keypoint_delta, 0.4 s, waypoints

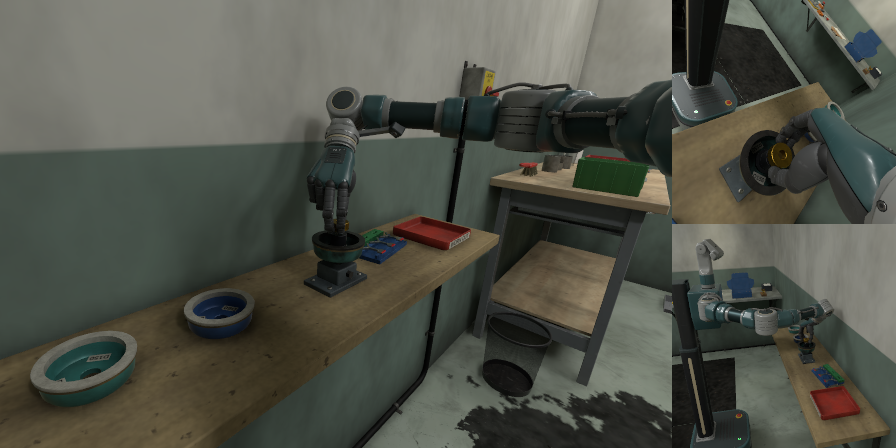R 15 195 609, 2 100 0, -23 0 -97, 33, tips 16 22 125, 24 70 125, 6 70 125, -10 43 56, -22 42 51. Base. Camera 1165, 2 31 95, 100 -5 0

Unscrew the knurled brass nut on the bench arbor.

R501501501536499481466500518t500498499i500501500m500501500r500500500l501499501 B500500500
